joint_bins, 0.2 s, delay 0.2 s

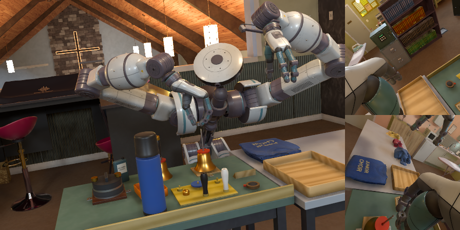R joints 22 117 44 117 135 -60 -23, 625 -230 207, 1 0 -100, 45 89 1, 10, tips 21 42 153, 33 72 154, 9 73 154. L joints 160 34 -70 103 84 -106 66, 717 60 343, 0 0 -100, -100 0 0, 119, tips 21 14 152, 30 -130 154, 6 -130 154. Torso joints 137. Base. Camera 1835 -536 483, -97 17 -19, 19 97 -11

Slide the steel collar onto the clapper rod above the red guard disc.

128 126 126 134 125 132 131 0 128 128 128 128 128 128 128 128 128 128 128 128 128 128 128 128 255 128 128 128 128 128 128 128 128 128 128 128 128 128
